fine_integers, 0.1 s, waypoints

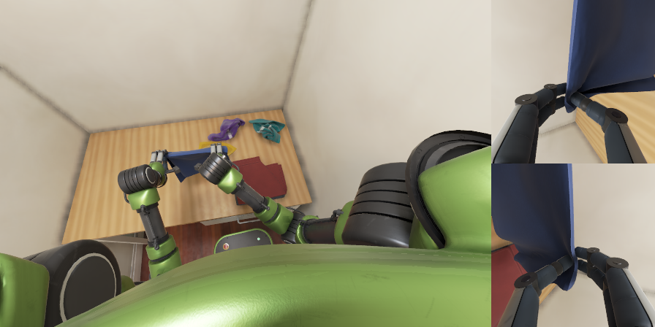R 490 21 1172, 88 -4 -47, 47 -2 88, 1, tips 0 -8 142, 12 10 146, -12 10 148. L 502 243 1171, 88 -5 -47, -47 3 -88, 1, tips 0 4 142, 12 -13 147, -12 -15 147. Base. Head -12 64. Camera 92 -14 1822, 43 -9 -90, -21 -98 0
48973,2125,117173,15878,15133,9084,99,0,-832,14215,1151,960,14580,-1152,994,14785,50183,24267,117076,-15249,16113,-9657,78,0,372,14175,1152,-1340,14661,-1151,-1492,14667,0,0,0,-2111,11161

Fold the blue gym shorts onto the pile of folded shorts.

48996,1893,117087,15876,15148,9026,0,0,1546,12854,1151,-1109,13492,-1152,-1672,13359,50228,24219,117055,-15270,16100,-9650,0,0,-1828,12796,1151,1035,13491,-1151,827,13603,-3307,-5240,-104,-2022,11169
